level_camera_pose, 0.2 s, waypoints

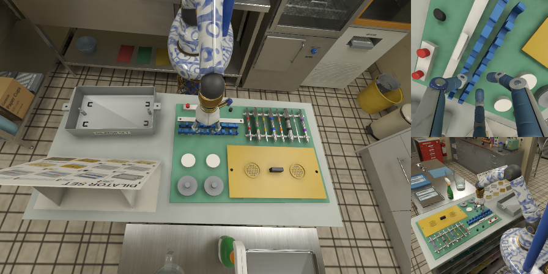R 54 658 348, 1 100 1, 1 1 -100, 31, tips 0 -24 147, 20 12 146, -20 12 146. Base. Camera 732, 7 91 42, 100 -8 0
R514665337501600501501501400031t500500500i500500500m500500500 B500500500

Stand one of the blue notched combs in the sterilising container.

R514666337501600501501501400031
